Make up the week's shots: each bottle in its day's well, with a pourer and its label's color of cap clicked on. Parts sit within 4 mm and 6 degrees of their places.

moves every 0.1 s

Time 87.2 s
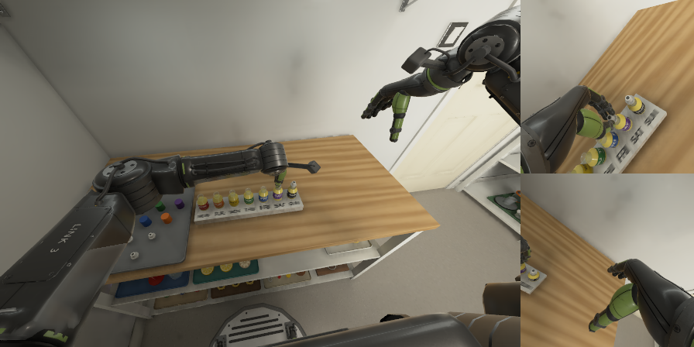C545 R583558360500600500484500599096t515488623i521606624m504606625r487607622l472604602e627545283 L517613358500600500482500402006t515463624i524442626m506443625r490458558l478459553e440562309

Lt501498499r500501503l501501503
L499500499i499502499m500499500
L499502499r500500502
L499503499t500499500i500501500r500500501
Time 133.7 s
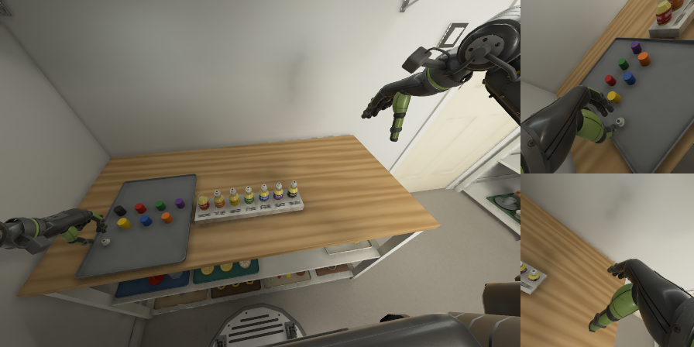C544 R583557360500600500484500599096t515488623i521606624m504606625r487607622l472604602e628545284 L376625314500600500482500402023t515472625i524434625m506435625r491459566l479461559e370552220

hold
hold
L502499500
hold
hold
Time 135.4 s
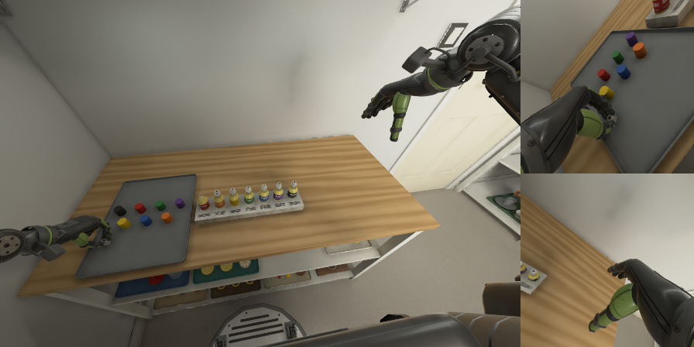C544 R583557360500600500484500599096t515488623i521606624m504606625r487607622l472604602e628545284 L376633314500600500482500402006t515463624i524442625m506442625r491460566l479461559e370553223

Lt502487495i499506497m500504497
Lm500504498l501500497
Lr500500497l501499497
L502498500i498506498m500505498
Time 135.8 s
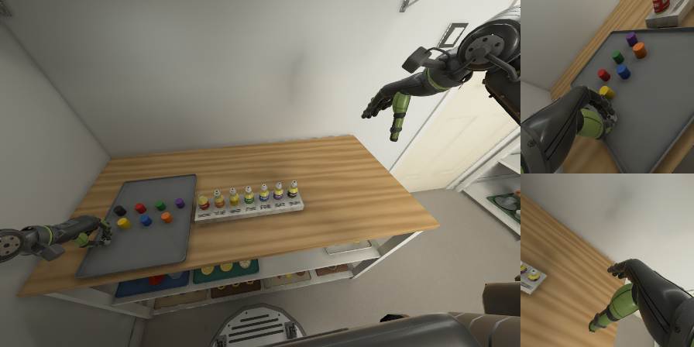C544 R583557360500600500484500599096t515488623i521606624m504606625r487607622l472604602e628545284 L376633314500600500482500402004t515461623i524442625m506442624r490460562l479460556e370553223

L509491503r500500497l500500498
L518484507r500499497l500500498
L530482513
L540483518
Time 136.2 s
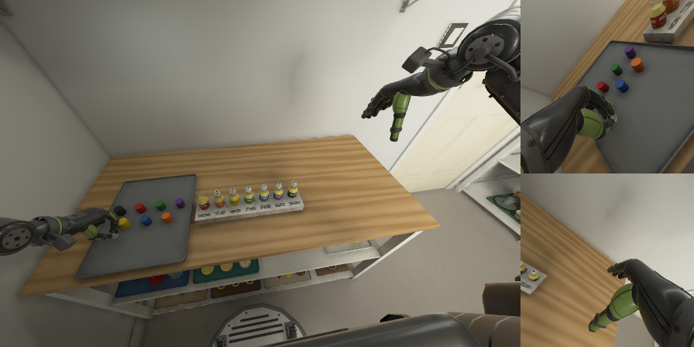C544 R583557360500600500484500599096t515488623i521606624m504606625r487607622l472604602e628545284 L386628318500600500482500402004t515461623i523442625m507442624r490459559l479460553e370553225

L544484519m499505498r500499498l500499498
L544484519e499501525
L545484519e500499528
L545483519i499507498r500499498l500499499e502499532
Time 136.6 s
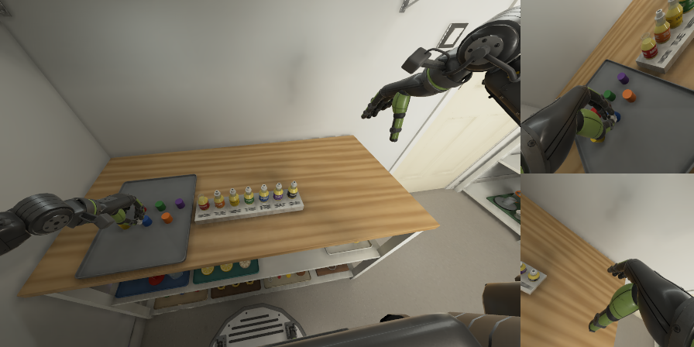C545 R583557360500600500484500599096t515488623i521606624m504606625r487607622l472604602e628545284 L405621327499600500482500402004t515461623i523442625m506443624r490458557l478459552e370554235

L544484519501500499500
L544484519
L545484519
L544483519
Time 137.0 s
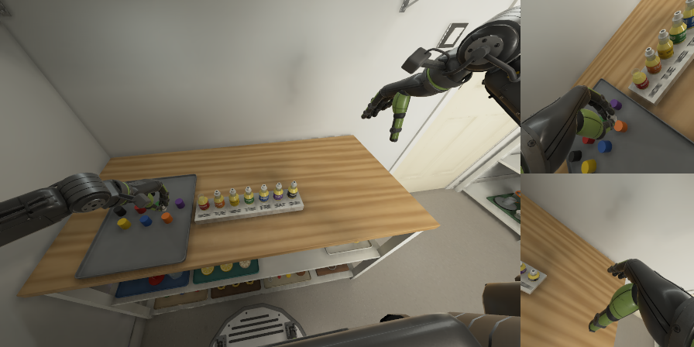C545 R583557360500600500484500599096t515488623i521606624m504606625r487607622l472604602e628545284 L422615334500600500482500402004t515461623i524442625m506443624r490457556l478458551e372555251

L544483518e514497541
L544484518e517495542
L543484518e520494542
L541486516
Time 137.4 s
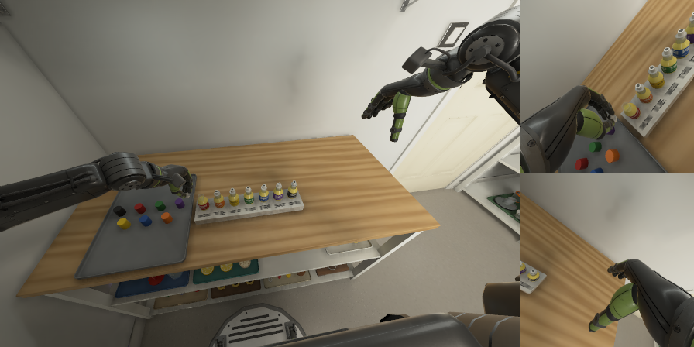C545 R583557360500600500484500599096t515488623i521606624m504606625r487607622l472604602e628544283 L443607344500600500482500402004t515461623i524442625m506443624r490457556l478458551e379552268

L531493512
L519500507
L508503503
hold
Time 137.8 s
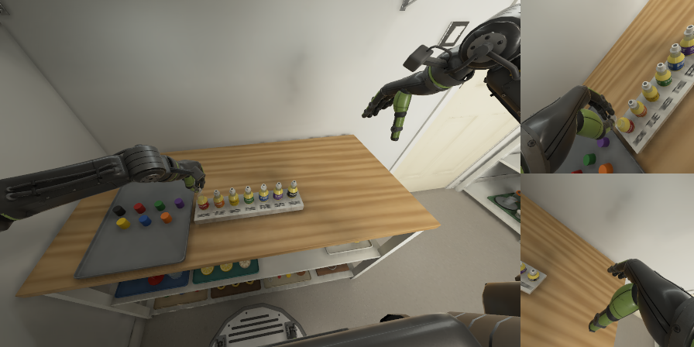C545 R583557360500600500484500599096t515488623i521606624m504606625r487607622l472604602e627545283 L450607347500600500482500402004t515461623i524442625m506443624r490457556l478458551e384552277

hold
hold
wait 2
L498499498
L497499498
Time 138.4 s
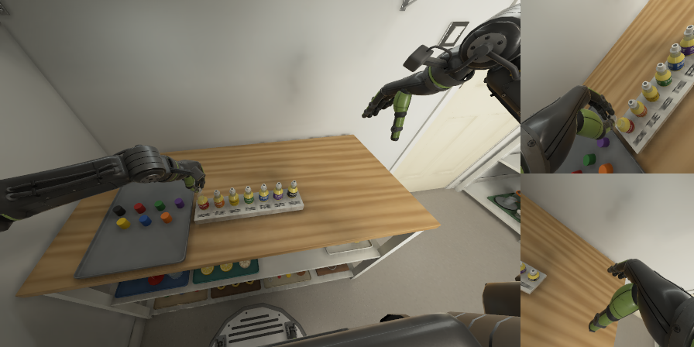C545 R583557360500600500484500599096t515488623i521606624m504606625r487607622l472604602e627545284 L450607347500600500482500402004t515461623i524442625m506443624r490457556l478458551e384552277

hold
hold
hold
L500504497
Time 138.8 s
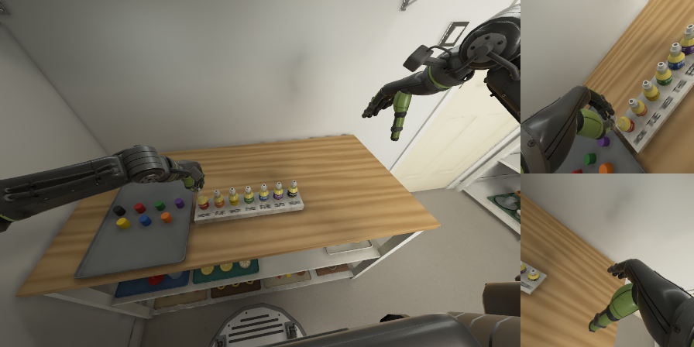C545 R583557360500600500484500599096t515488623i521606624m504606625r487607622l472604602e628545284 L449607347500600500482500402004t515461623i524442625m506443624r490457556l478458551e384552277

L500509496
L500510496
L500509498t501490497
L499509499
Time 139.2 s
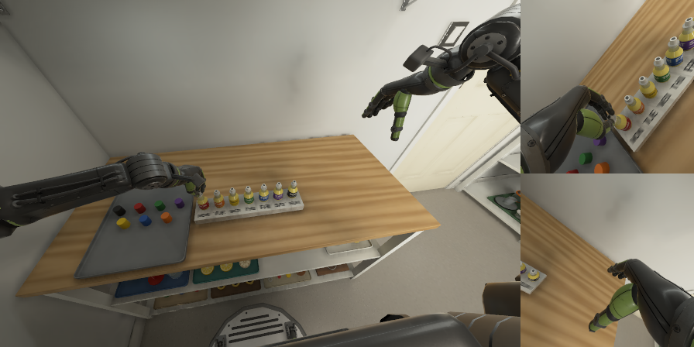C545 R583557360500600500484500599096t515488623i521606624m504606625r487607622l472604602e628545284 L450612346500600500482500402004t515461623i524442625m506443624r490457556l478458551e384555277

L499510499
L499509499
L499510498
L499511498
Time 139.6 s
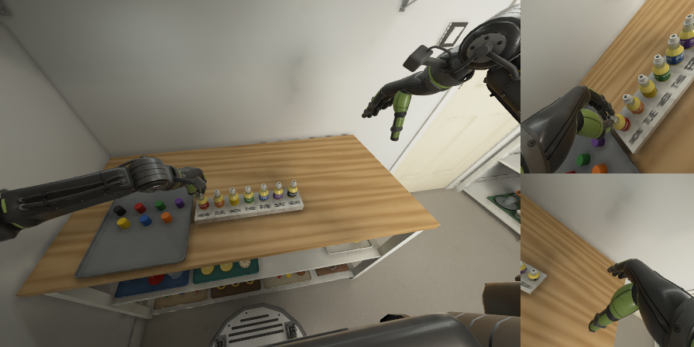C544 R583557360500600501484500599096t515488623i521606624m504606625r487607622l472604602e627545284 L450614347500600502482502402003t514462624i524443625m506443624r490457556l478458551e384556277

hold
L498505498t502487496
L498499498
L499495498
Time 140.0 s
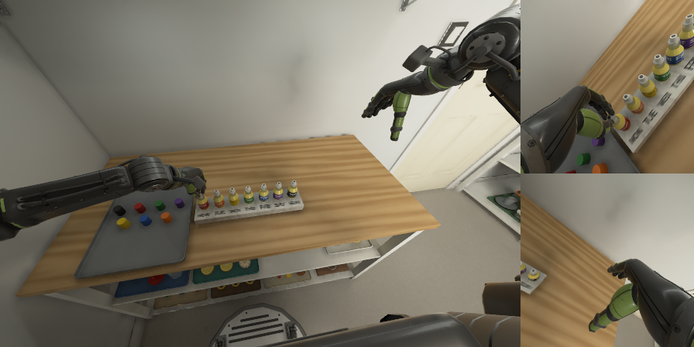C545 R583557360500600500484500599096t515488623i521606624m504606625r487607622l472604602e627545284 L450613346500600500482500402004t514461624i524443625m506443624r490457556l478458551e384556277

L499493498
L500493498t502490496
Lt502492497i499505498m500504498
Lt501493497
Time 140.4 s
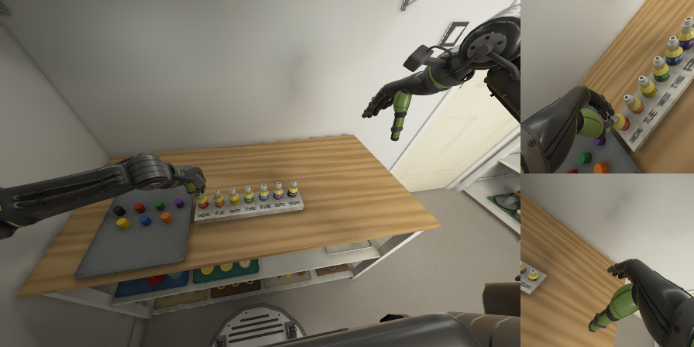C545 R583557360500600500484500599096t515488623i521606624m504606625r487607622l472604602e628545284 L450612346500600500482500402004t515462624i524442625m506443624r490457556l478458551e384555276

L499498500
L499499500t501489496i499506498m500504498
L499501499t502488496
L500503499t501491498i499504499
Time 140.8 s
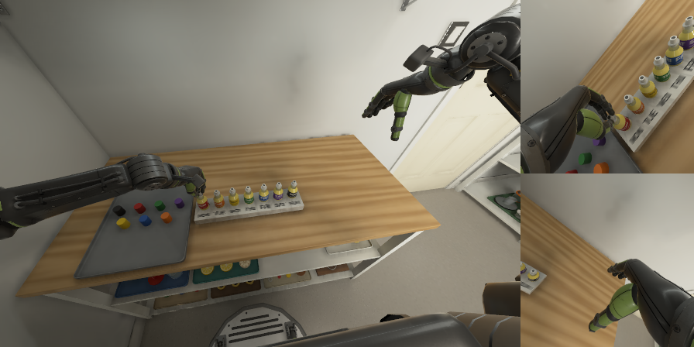C545 R583557360500600500484500599096t515488623i521606624m504606625r487607622l472604602e628545283 L450612346500600500482500402004t514462623i524443625m506443624r490457556l478458551e384555276

L499503499t500497499i499501499m500501499
Lt500502500i500499500m500499500
Lt500504500i500497500m500497500
L499496499t500505500i500495500m500495500
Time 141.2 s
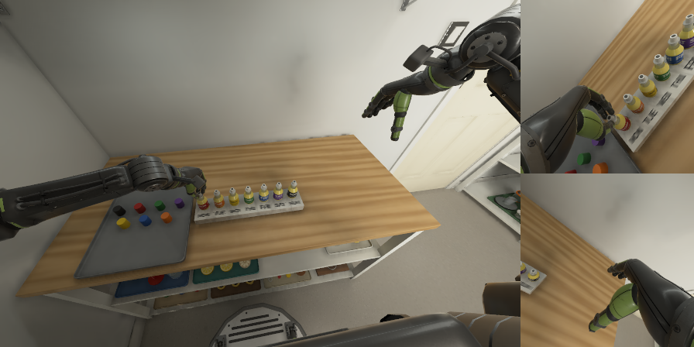C545 R583557360500600500484500599096t515488623i521606624m504606625r487607622l472604602e628545284 L450613346500600500482500402008t514464624i524441625m506442624r490457556l478458551e384556276

L497485499t501507500i500493500m500493500r500500503l500501504e499491499
L492475499i500495501m500495501r500501503l500501503e497485496
L477476498r500502507l501502506
L461485497t500507501i500495501m500494501r500501504l500501503
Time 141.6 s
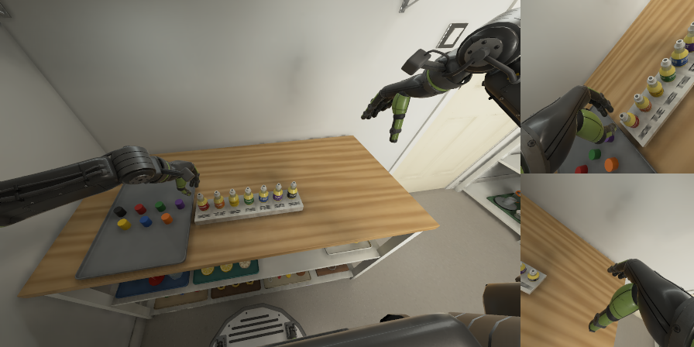C545 R583558360500600500484500599096t515488623i521606624m504606625r487607622l472604602e628545283 L445607346500600500482500402021t515470624i524434626m506435625r490459559l478460554e381553273

L452498497t500509501i500493500m500492501r500500504l500500503
L450508498m500493500r500500503l500500502
L451513498
L451513498i500498500
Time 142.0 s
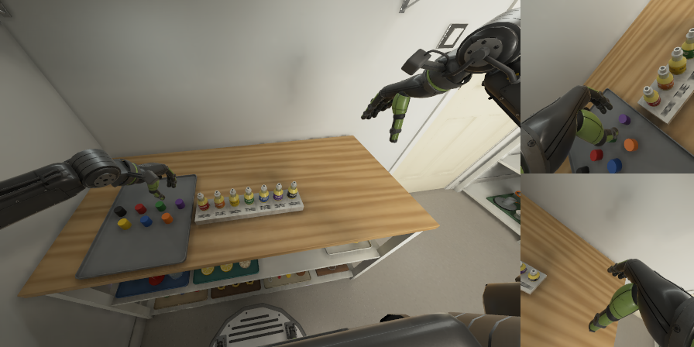C545 R583558360500600500484500599096t515488623i521606624m504606625r487607622l472604602e628545283 L422609345500600500482500402036t515479625i524428626m506427625r490459564l478460558e375553260

L451513497r500500502l501500501
L450513497
L451513497r500501501
L451513498
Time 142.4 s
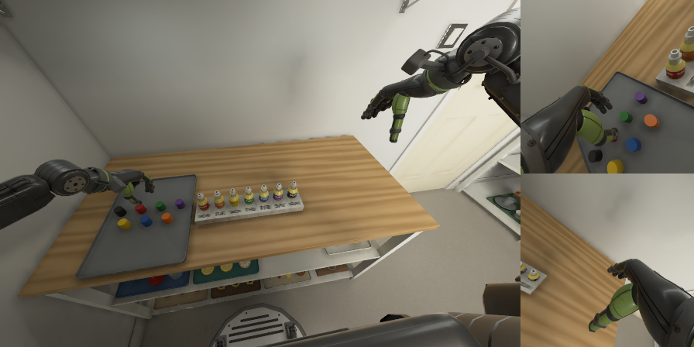C545 R583558360500600500484500599096t515488623i521606624m504606625r487607622l472604602e628545283 L404615344500600500482501402037t515479625i524427626m506427625r490459566l479460559e372555251

L451513498500500501500e497499490
L452512498
L453512497
L455512497
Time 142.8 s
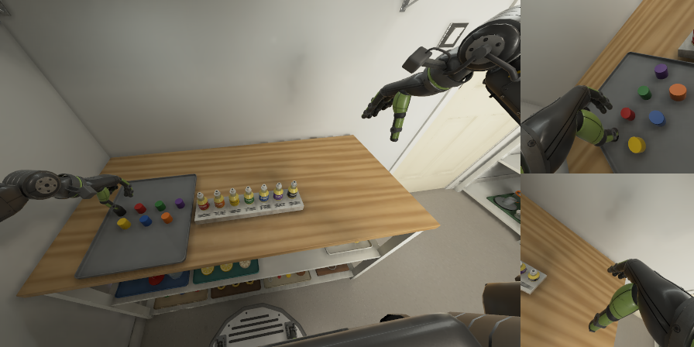C545 R583557360500600500484500599096t515488623i521606624m504606625r487607622l472604602e628545284 L380621343500600500482500402037t515479625i524427626m506427625r490460566l479460559e371555247

L464509498500500500500
L475506498
L488502499
hold
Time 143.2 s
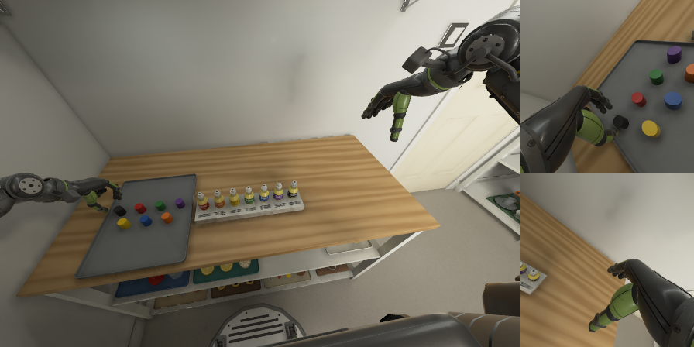C545 R583557360500600500484500599096t515488623i521606624m504606625r487607622l472604602e628545284 L371623343500600500482501402037t515479625i524427626m506427625r490460566l479460559e372557247

hold
L501499499
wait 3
L501499499
hold
hold
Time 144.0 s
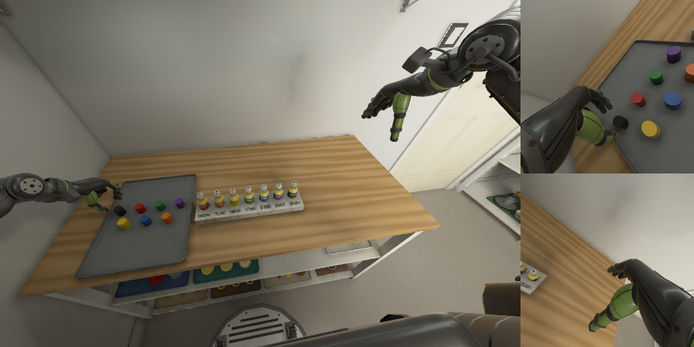C545 R583557360500600500484500599096t515488623i521606624m504606625r487607622l472604602e628545284 L371623343500600500482500402037t515479625i524427626m506427625r490460566l479460559e371557247

hold
hold
L500498499
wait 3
L501507499
L500515498
L500517497
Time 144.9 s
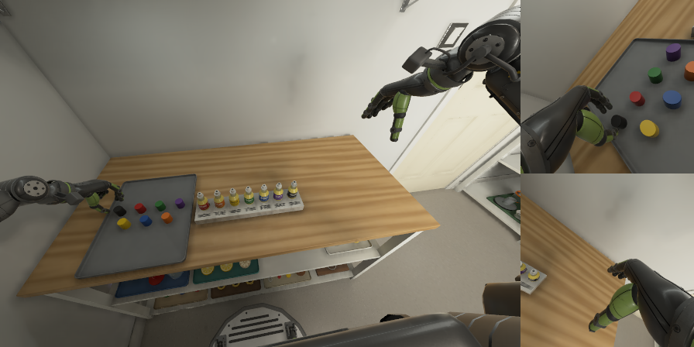C545 R583557360500600500484500599096t515488623i521606624m504606625r487607622l472604602e628545284 L371626343500600500482500402037t515479625i524427626m506427625r490460566l479460559e372558248

L500514497t500494500i500506500m500506500
L500512498m500510500
L501510499t500494500i500506500m500505500
L501505500t500494500i500506500m500505500
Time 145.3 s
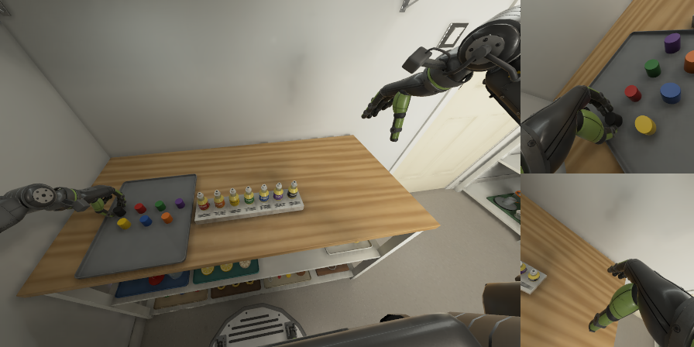C545 R583557360500600500484500599096t515488623i521606624m504606625r487607622l472604602e628545284 L371632342500600501482501402025t515474625i524433626m506435625r490460566l479460559e372560249

Lt500494498i500504499m500502499
L500499499t501483495i499508497m500507497r500499498l500500498
Lt503474491i498512496m500511495r500500497
Lt503474490i498513496m500512495l500500497
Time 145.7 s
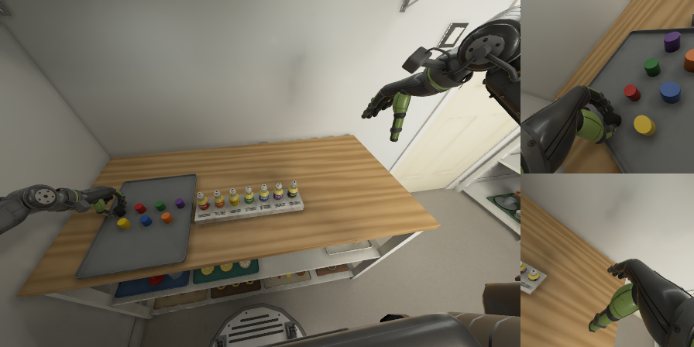C545 R583557360500600500484500599096t515488623i521606624m504606625r487607622l472604602e628545284 L371633342500600500482500402020t515471624i524435625m506436625r490460564l479460558e372560249

Lt502481494i498510497m500509497r500500497
Lt502482495r500500497l501499498
Lt502483495i498511497l501499498
L501496499t502483495i498510497r500500497l500499498
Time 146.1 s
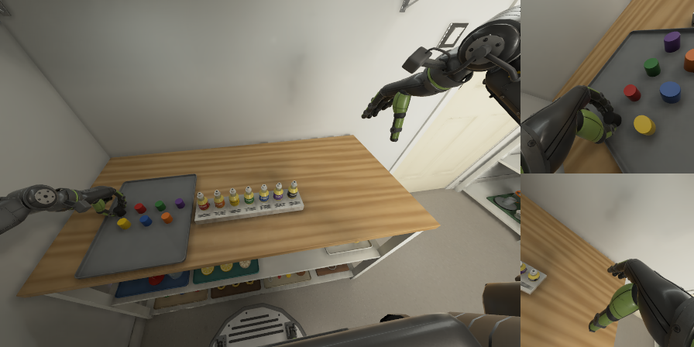C545 R583557360500600500484500599096t515488623i521606624m504606625r487607622l472604602e628545284 L371633342500600500482500402020t515471624i524434625m506436625r491460561l479460555e372560249

L502484500
L503469500t502484495m500507497r500500497l500500498
L509456501i499509498r499499498l500499498e497483495
L517450501
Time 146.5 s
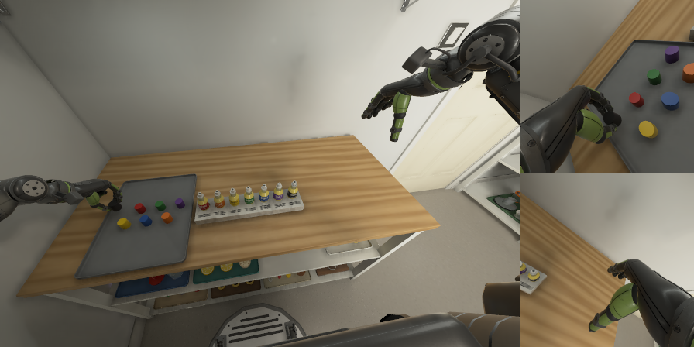C545 R583557360500600500484500599096t515488623i521606624m504606625r487607622l472604602e628545284 L373621342500600501482501402020t515471624i524435625m506436625r490460558l479459553e371556247

L529453503t502483495r500499499l500499498
L538461503t502481494i498511497m499509497r500499499
L547471505t502479493m499510496
L551482506i498512496r500499499
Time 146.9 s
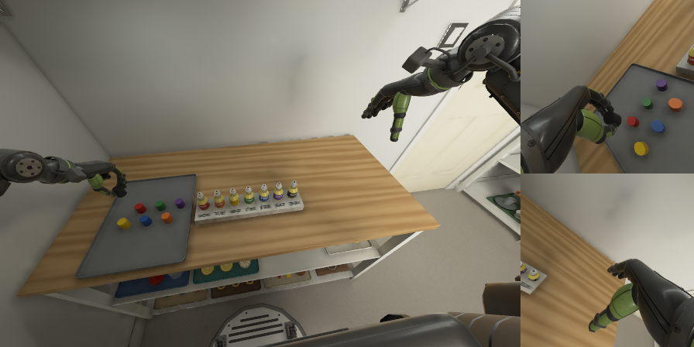C545 R583557360500600500484500599096t515488623i521606624m504606625r487607622l472604602e628545284 L388605344500600501482501402020t515471624i524435626m506436625r490459557l478458551e371551247

L555491506r500499499
L556496505t502480493m500509496
L556498505i498511497r499499499e509498525
L556499505e510496528
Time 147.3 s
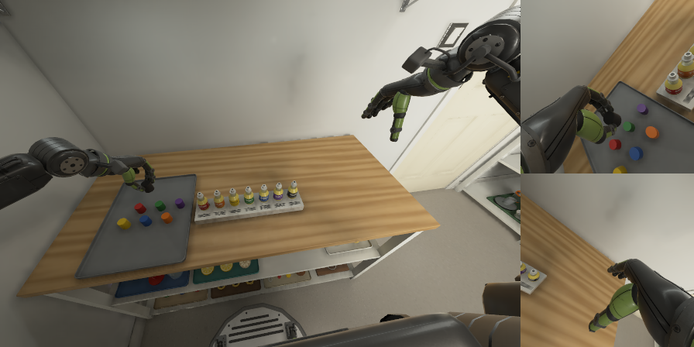C545 R583557360500600500484500599096t515488623i521606624m504606625r487607622l472604602e628545284 L412603347500600500482500402020t515471624i524435625m506437625r490458556l478458551e374551256

L556499505e513497532
L555499505t502486496i498508498m500506498e515499533
L556498505t502484495i498510497m500507497e518500535
L556498505t502486496i499509497m500506498e522500537
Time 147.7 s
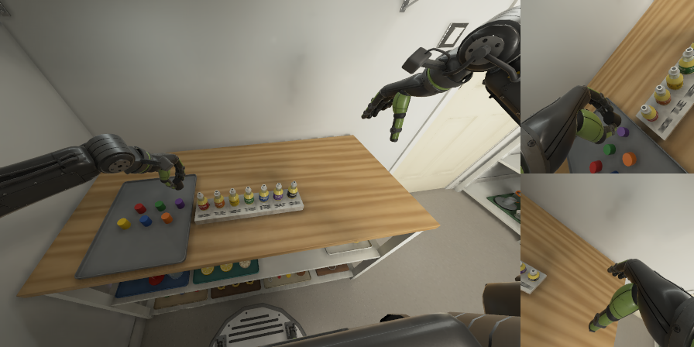C545 R583557360500600500484500599096t515488623i521606624m504606625r487607622l472604602e628545283 L436603350500600500482500402020t515471624i524434626m506436625r490457556l478458551e380550270

L555499505e525500537
L556499504e529500537
L555499504t502485496e532500536
L555499505501500499500t502484495m500507497e535500534
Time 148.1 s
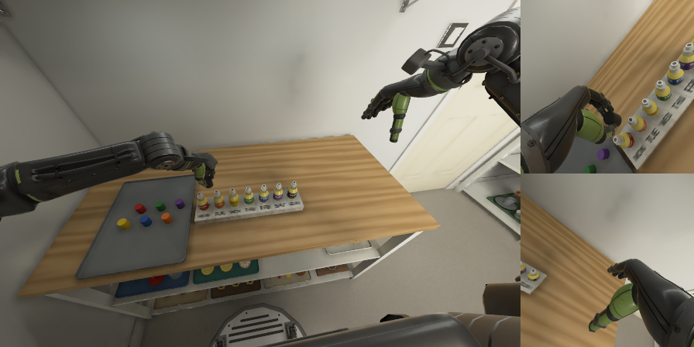C545 R583558360500600500484500599096t515488623i521606624m504606625r487607622l472604602e628545283 L460603353499600500482500402020t515471624i524435625m506436625r490457556l478458551e392550286

L555499505e537500532
L554499504e543500531
L555498504e544501528
L554500504t502483495i498510497e547501525
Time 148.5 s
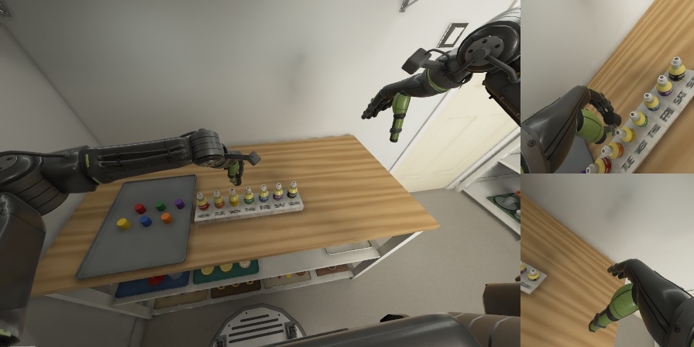C545 R583558360500600500484500599096t515488623i521606624m504606625r487607622l472604602e628545283 L484603356500600500482500402020t515471624i524435625m506437625r490457556l478458551e410550300

L554498504t502482495m500508497
L554498504
L555499504
L554499504t502481494e554500510
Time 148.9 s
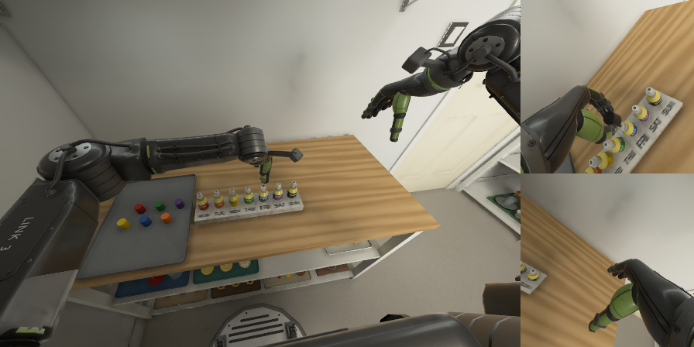C545 R583557360500600500484500599096t515488623i521606624m504606625r487607622l472604602e627545283 L508603358500600500482500402020t515471624i524435625m506437625r490457556l478458551e431551308

L553499504t502479493i498512496m500509496e555499507
L551499504t503477492m500510496e554501503
L539503502t503476492i498513496
L524507501
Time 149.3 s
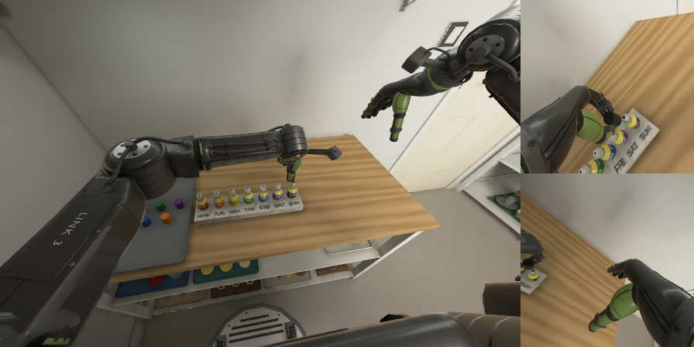C545 R583557360500600500484500599096t515488623i521606624m504606625r487607622l472604602e627545283 L529603361500600500482500402020t515471624i524435625m506437625r490457556l478458551e452551310

L509506501t502480494i498511497m500509497
L501501500t502485495i498509497m500507497
hold
Lt502486496i498509498m500506498
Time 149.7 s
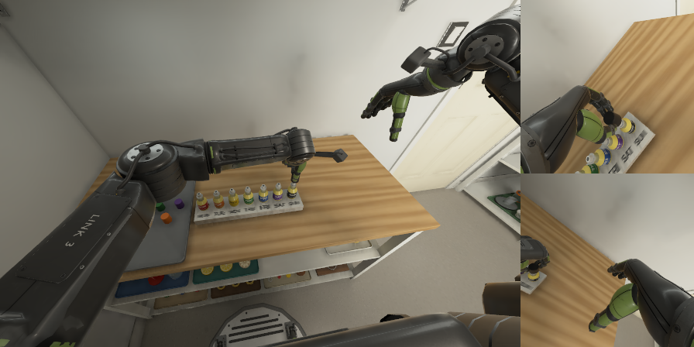C545 R583557360500600500484500599096t515488623i521606624m504606625r487607622l472604602e627545283 L532605361500600501482501402020t515471624i524435625m506437625r490457556l478458551e455552309

Lt502484496m500506498
Lt502482494i498510497m500507497
Lt502482495
L498498499t502483495m500507497
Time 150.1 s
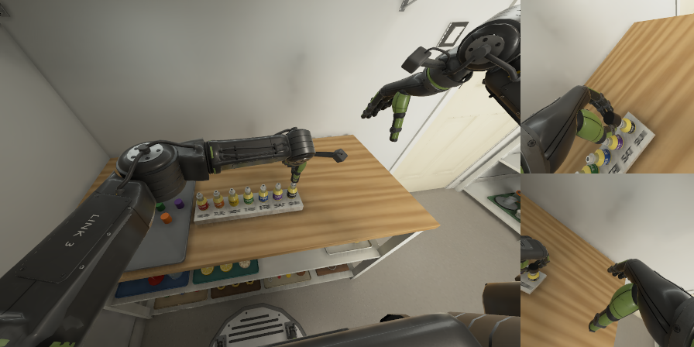C545 R583557360500600500484500599096t515488623i521606624m504606625r487607622l472604602e627545283 L532605361500600501482501402020t515471624i524435625m506437625r490457556l478458551e455552309

L498498499499500500500t501484495i499509497
hold
L499499498
hold
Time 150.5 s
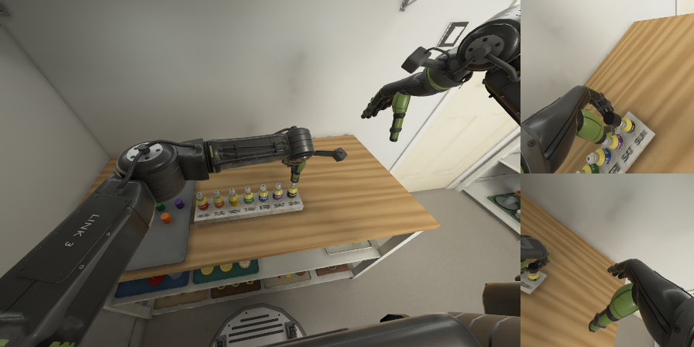C545 R583557360500600500484500599096t515488623i521606624m504606625r487607622l472604602e627545283 L532605361500600500482500402020t515471624i524435625m506437625r490457556l478458551e455552309

L499502498501500499500t502483495
L498506498502500498500
L498510497502500498500e498514500
L498510497502500499500e498517499
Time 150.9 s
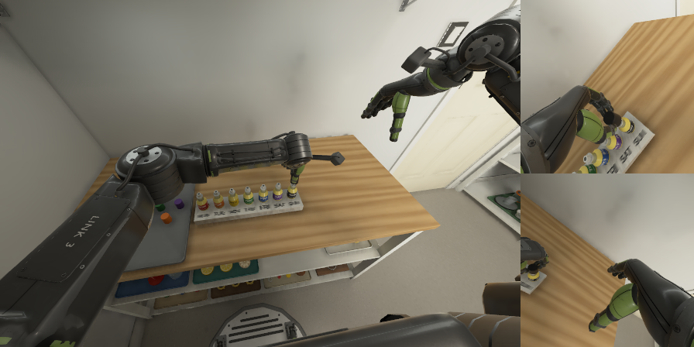C545 R583557360500600500484500599096t515488623i521606624m504606625r487607622l472604602e627545283 L531608361502600502482502402020t515471624i524435625m506437625r490457556l478458551e454555309

L498510498e500514499
L499509499501500499500
L500509499
L500508499
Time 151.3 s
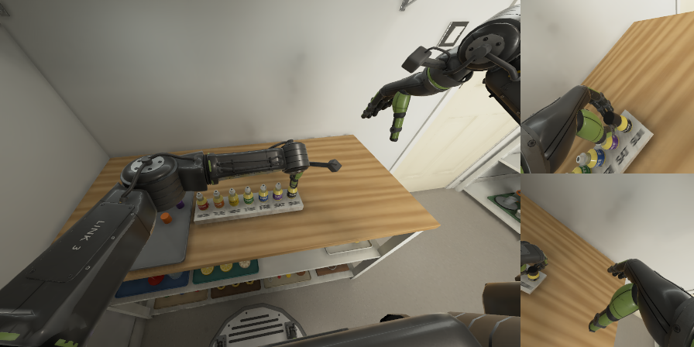C545 R583557360500600500484500599096t515488623i521606624m504606625r487607622l472604602e627545283 L531612361503600503482504402020t515471624i524435625m506437625r490457556l478458551e453559309

L499509498
L499509498
L499508499e503511498
L499508499t503479493i498511497m500509497e502515497
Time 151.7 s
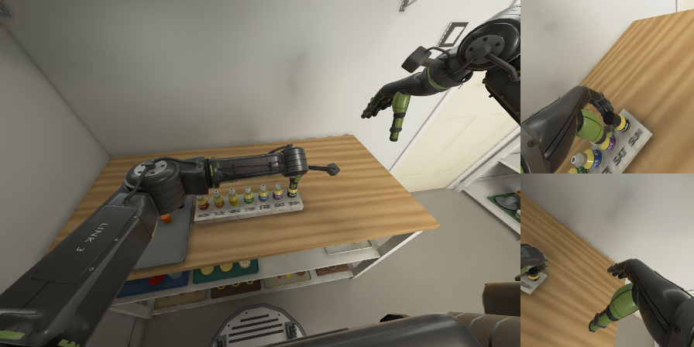C545 R583557360500600500484500599096t515488623i521606624m504606625r487607622l472604602e627545284 L532615361503600504482504402020t515471624i524435625m506437624r490457556l478458551e453562309

L499504499t503476492i498513496m500510496
L499500499t503474490i497514495m500512495
L499496499i497515495
L499493498
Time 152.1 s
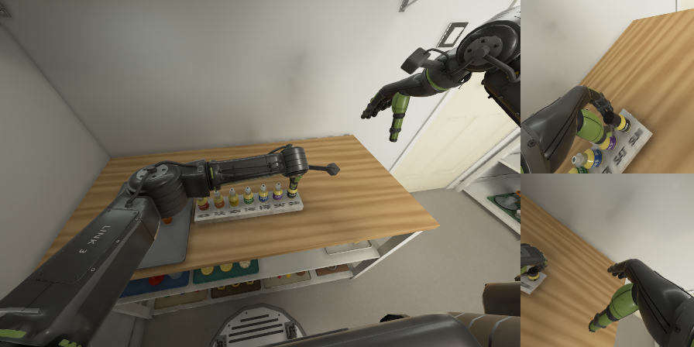C545 R583558360500600500484500599096t515488623i521606624m504606625r487607622l472604602e627545283 L531615361502600503482503402020t515470624i524435625m506436624r490457556l478458551e453564309

L499492499t503477492i498513496m500510496
L499493498t502483495i498510497m500508497
L499496498
Lt502484495
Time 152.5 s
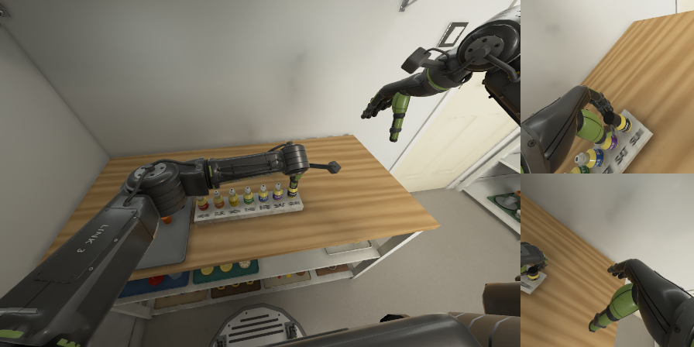C545 R583558360500600500484500599096t515488623i521606624m504606625r487607622l472604602e627545283 L531613361503600503482504402020t515471624i524435625m506436625r490457556l478458551e453563309

Lm500507497
L499500499
L499503499
L499504499t501491498i499505499m500504499
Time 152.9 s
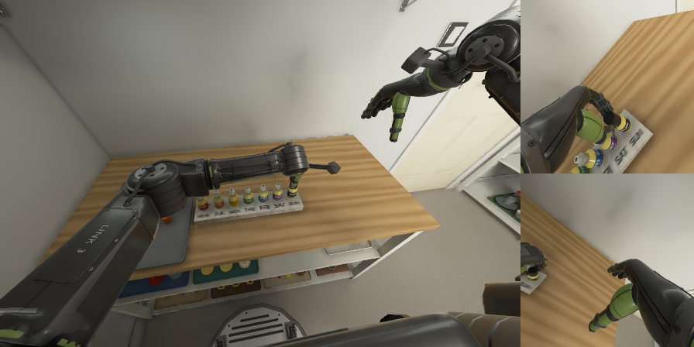C545 R583558360500600500484500599096t515488623i521606624m504606625r487607622l472604602e627545283 L531614361502600503482504402020t515471624i523435625m506436624r490457556l478458551e453564308

L499502499t499500500i500500501m500500501
Lt500502500i500498500m500498500
Lt500504500i500496500m500496500
L499491499t500507499i500493499m500492499r500501502l500501501
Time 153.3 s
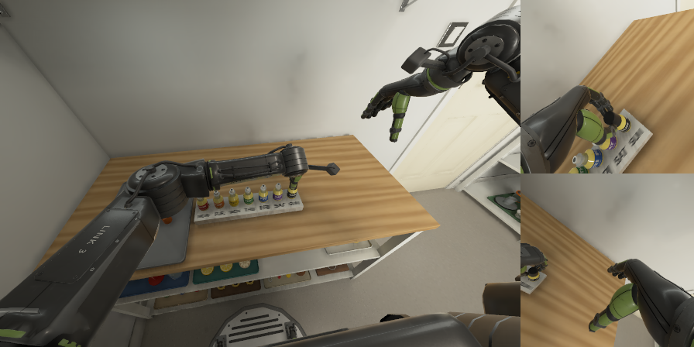C545 R583558360500600500484500599096t515488623i521606624m504606625r487607622l472604602e627545283 L531615361503600503482504402025t515474624i524432626m506434625r490457556l478458551e453564308

L499477499t500507500i500493500m500491500r500502506l501502505
L489469498t500504500i500496500m500495500r500501504l500501504
L471473496i500499500r500501503l501502504
L456483496i500501500r500501505l500501504e461490501
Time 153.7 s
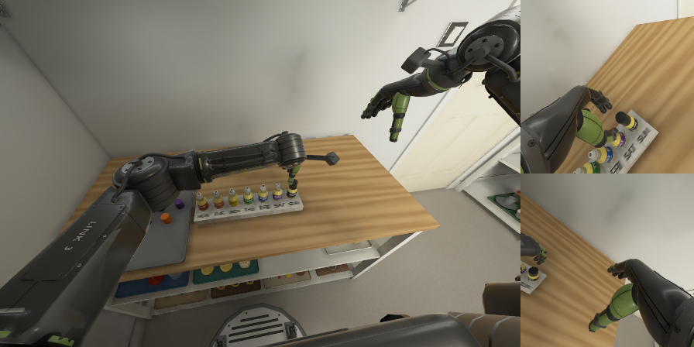C545 R583558360500600500484500599096t515488623i521606624m504606625r487607622l472604602e627545283 L526605360503600504482504402038t515480624i524426625m506427625r490459560l478460555e447560309

L448493496499500501500
L446500496r500500504l500500503
L446503496
L446503495r500500501l501500501e453501486
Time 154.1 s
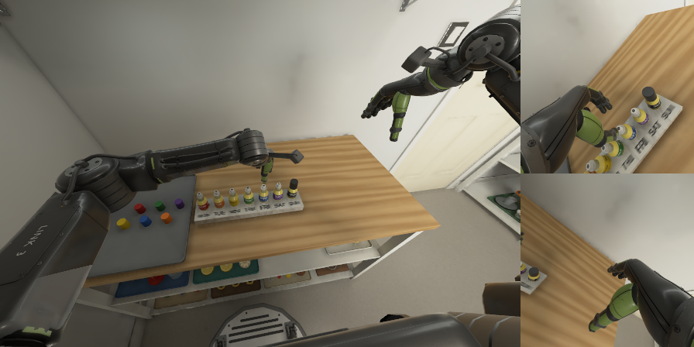C545 R583557360500600500484500599096t515488623i521606624m504606625r487607622l472604602e627545283 L504603359502600503482503402037t515480624i524427625m506427625r490460565l478461559e426559306

L446502495e454499483
L445502495e456499480
L445503495499500501500
L446503496
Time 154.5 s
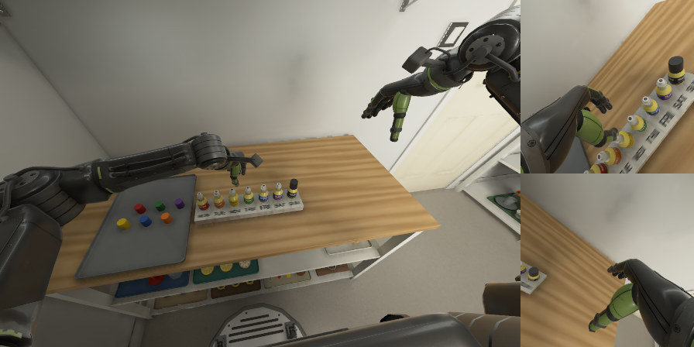C545 R583557360500600500484500599096t515488623i521606624m504606625r487607622l472604602e627545283 L480605356501600503482503402037t515480624i524427625m506427625r490460566l479461559e406559297

L446502496
L446502495499500500500
L446502495e468496470
L445502495499500501500
